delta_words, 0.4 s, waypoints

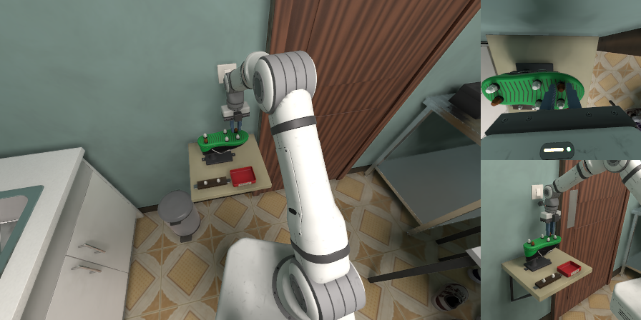R -21 590 637, 0 100 -1, 95 1 30, 21. Camera 749, 0 79 61, 100 0 0

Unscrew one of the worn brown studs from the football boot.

R away 1 cw 52 tipright 1
